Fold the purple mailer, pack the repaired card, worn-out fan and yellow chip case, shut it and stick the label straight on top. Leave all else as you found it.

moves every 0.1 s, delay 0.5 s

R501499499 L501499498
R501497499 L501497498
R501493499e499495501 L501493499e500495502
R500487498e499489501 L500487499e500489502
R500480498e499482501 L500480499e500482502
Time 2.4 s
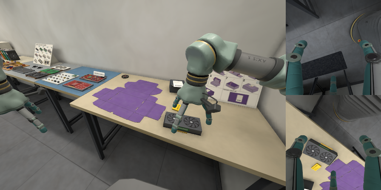C532 R544575323500600500404500527142t500418647i571541647m429541647e602530287 L391581320500600500596500474142t500582647i571459647m429459647e363538258 E515532

R500475498e499477501 L500474498e500477502
R501469499e498472500 L501469498e501473502
R501468499e498471500 L501468498e501473503
R501470499e498472500 L501470499e501474503
R501473498e499474501 L501472499e500475503
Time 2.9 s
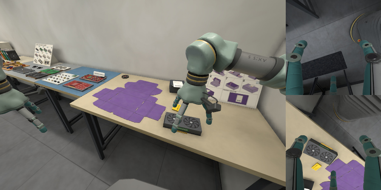C532 R544575324500600500404500527142t500418647i571541647m429541647e602530287 L391581320500600500596500474142t500582647i571459647m429459647e363537257 E515532

R501473498e499474501 L501472499e500475502
R501472498e499474501 L501472498e500474502
R501473499e499475501 L501473498e500475502
R501474499e499476501 L500474498e500476502
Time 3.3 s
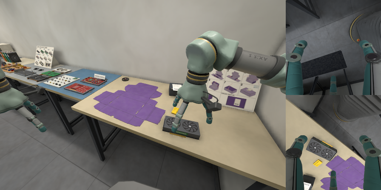C532 R544573324500600500404500527142t500418647i571541647m429541647e602529287 L391579320500600500596500474142t500582647i571459647m429459647e363537257 E515532

R500476499e499476501 L500475498e500477502
R500475498e499475501 L500474499e500476502
R500473498e499474501 L501472499e500474503
R501471498e499473501 L501471499e500473503
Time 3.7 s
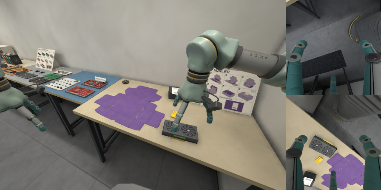C532 R544573323500600500404500527142t500418647i571541647m429541647e602529287 L391579320500600500596500474142t500582647i571459647m429459647e363537258 E515532

R501471499e499474501 L501471498e500473502
R501473499e499474501 L501473498e500475502
R501473499e499474501 L501473498e500475502
R501472498e499473501 L501472498e500474502
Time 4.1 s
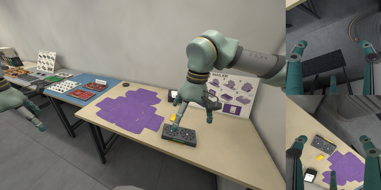C532 R544573323500600500404500527142t500418647i571541647m429541647e602529287 L391579320500600500596500474142t500582647i571459647m429459647e363537257 E515532

R501471498e499473501 L501471498e500473502
R501472498e499474501 L501471498e500473502
R501475498e499476502 L500475498e500476502
R501481499e500480503 L500480498e499479502
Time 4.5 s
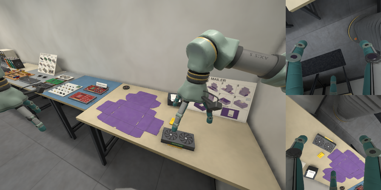C532 R544573323500600500404500527142t500418647i571541647m429541647e602529287 L391579320500600500596500474142t500582647i571459647m429459647e363537257 E515532

R501487499 L501487498
L501493499
hold
hold
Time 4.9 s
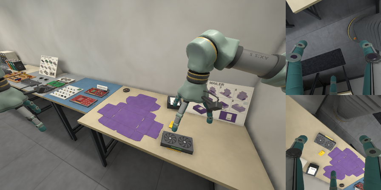C532 R544573323500600500404500527142t500418647i571541647m429541647e602529287 L391579320500600500596500474142t500582647i571459647m429459647e363537257 E515532

hold
hold
hold
hold
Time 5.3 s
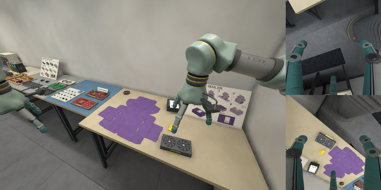C532 R544575324500600500404500527142t500418647i571541647m429541647e603530287 L391581320500600500596500474142t500582647i571459647m429459647e363538257 E515532

L502500498500499500500
L503503499500497499500
L506507501500495498500
L508511502500492497500
L512515504499490496500
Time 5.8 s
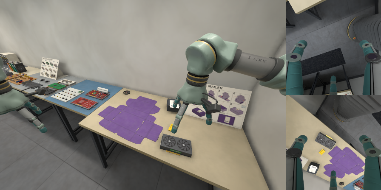C532 R544575323500600500404500527142t500418647i571541647m429541647e603530287 L391581320500600500596500474142t500582647i571459647m429459647e363538257 E515532

L515518505499488495500
L519522507498486494500
L523524509498484493500e500527520
R501499498 L529525510497482493500e501532524
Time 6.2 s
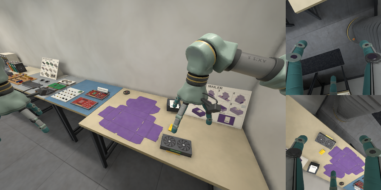C532 R544575323500600500404500527142t500418647i571541647m429541647e602530287 L392583321502600500597498477142t500582647i571459647m429459647e363539258 E515532

L534525512496481493500
L539526512495480494500
L544525513494479494500
L549524513494479495500e512528537
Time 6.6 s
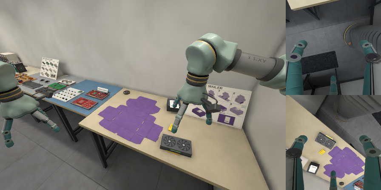C532 R544575323500600500404500527142t500418647i571541647m429541647e603530287 L397589323508600499599492491142t500582647i571459647m429459647e362544261 E515532

Re499499501 L553521513493479495500e515525540
L556519512493479496500e518521542
L559515512493479498500e522517545
L561512510493479499500e526512547
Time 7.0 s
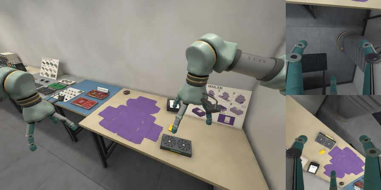C532 R544575323500600500404500527142t500418647i571541647m429541647e603530287 L408598327516599496598485514142t500582647i571459647m429459647e363554269 E515532

L562509508493479501500e529509547
L561506505493479502500e531502546
L559504503494479504500e532497544
L556502500495480505500e534492542
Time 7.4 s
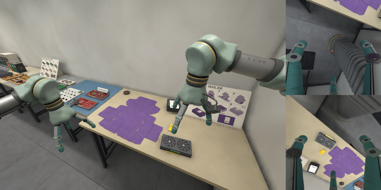C532 R544575323500600500404500527142t500418647i571541647m429541647e603530287 L426607332522597493591482538142t500582647i571459647m429459647e368562281 E515532

L553500499496480506500e535488540
L549498497497480507500e537484538
Re499502501 L544498496498481508500e536481534
L539497495499481508500e534479529
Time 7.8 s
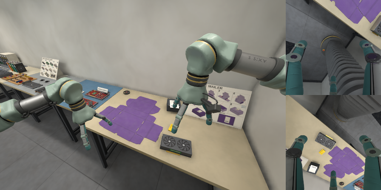C532 R544575323500600500404500527142t500418647i571541647m429541647e602530286 L446610335523597490579487560142t500582647i571459647m429459647e376565296 E515532

L534496495500482508500e535476526
L529496495501483508500e532477522
L524496495502484508500e531478519
L520496495503485508500e529478516
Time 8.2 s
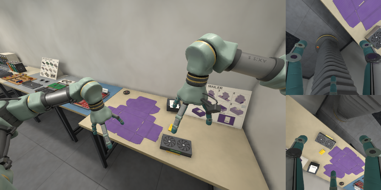C532 R544575323500600500404500527142t500418647i571541647m429541647e602530287 L463610335518598490564496577142t500582647i571459647m429459647e388562309 E515532

L517497496503487507500e526479513
L513497497503488506500e522481510
L510497497503490505500e517483507
L507497497503492504500e514486505
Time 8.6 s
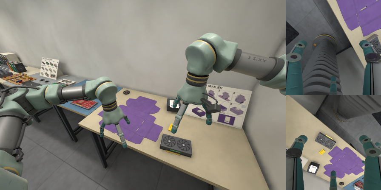C532 R543575323500600500404500527142t500418647i571541647m429541647e602530287 L474610333510599493547501588142t500582647i571459647m429459647e399554318 E515532

L505498498502494503500e511491504
L504498498e508495503
hold
hold
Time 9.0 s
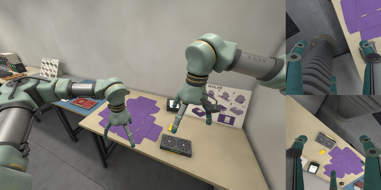C532 R543575323500600500404500527142t500418647i571541647m429541647e602530287 L479609333503600497533502594142t500582647i571459647m429459647e407547322 E515532

hold
hold
L500499499501500500500
B500502500
